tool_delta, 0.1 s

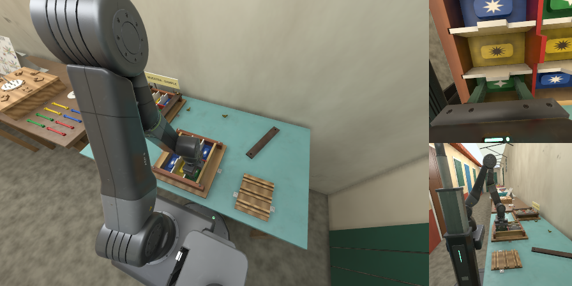R -93 671 283, 0 100 0, 36 0 93, 59. Base. Head -68 56. Camera 710, 0 83 56, 100 0 0

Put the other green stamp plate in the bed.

R499500503500500500515 B500500500 E500500
